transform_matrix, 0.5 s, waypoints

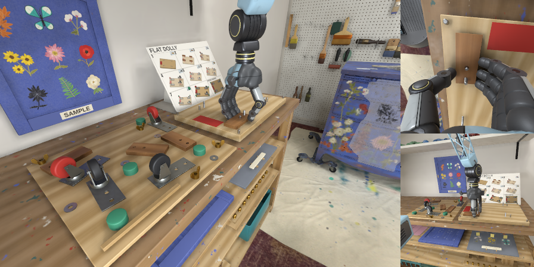R 525 -321 50, -1 -1 -100, 98 -18 -1, 45, tips 0 -37 176, 30 32 178, 0 32 178, -30 31 178. Base. Camera 357 304 321, 42 -77 -48, -89 -46 -4
matrix: 0.183 0.983 -0.009 0.525 0.983 -0.183 -0.010 -0.321 -0.011 -0.007 -1.000 0.050; gripper: 0.045; thumb: 0.000 -0.037 0.176; index: 0.030 0.032 0.178; middle: 0.000 0.032 0.178; ring: -0.030 0.031 0.178
base: 0.000 0.000 0.000

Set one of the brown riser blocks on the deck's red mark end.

matrix: 0.183 0.983 -0.015 0.525 0.983 -0.183 -0.006 -0.321 -0.009 -0.014 -1.000 0.049; gripper: 0.054; thumb: 0.000 -0.042 0.176; index: 0.030 0.039 0.178; middle: 0.000 0.039 0.178; ring: -0.030 0.038 0.178
